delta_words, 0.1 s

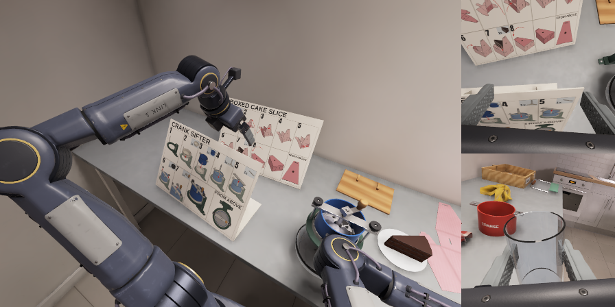R 722 573 -51, 89 21 -41, -35 -27 -90, 56. L 14 366 500, 36 87 35, 71 0 -71, 110. Base. Head 35 42. Camera 722, 0 67 74, 100 0 0

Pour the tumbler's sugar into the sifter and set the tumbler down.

R right 2 down 1 near 4 tipaway 0 close 10 L right 2 up 2 near 5 tipaway 0 B478462510
